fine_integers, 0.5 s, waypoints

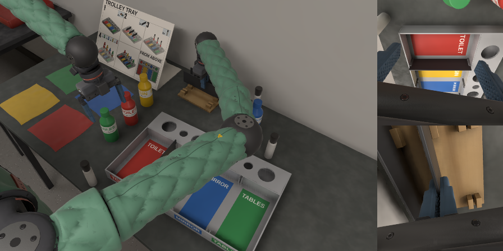R 952 -9 63, 0 0 -100, -100 0 0, 3. L 506 65 222, 2 -21 -98, 99 -13 5, 110. Base. Camera 121 -577 922, 52 41 -75, 62 -79 0
95162,-947,6330,22191,-22234,32,315,50592,6478,22200,22338,19491,-1853,11000,0,0,0

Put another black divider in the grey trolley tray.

93767,-1291,12520,21934,-22466,35,15,50581,6502,22207,22348,19499,-1833,11000,2,4,-2
